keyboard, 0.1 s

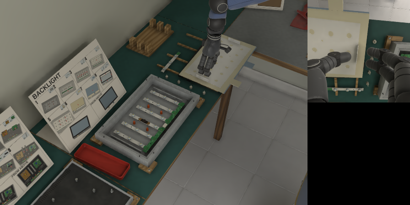R 262 1199 1322, -2 100 -3, -52 -4 -85, 34, tips 0 -29 168, 15 27 169, -15 28 169. Base. Camera 1304, 0 74 68, 100 0 0

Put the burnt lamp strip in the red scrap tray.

> z103 thumb 0 -10 -1 index 0 16 -2 middle 0 16 -2
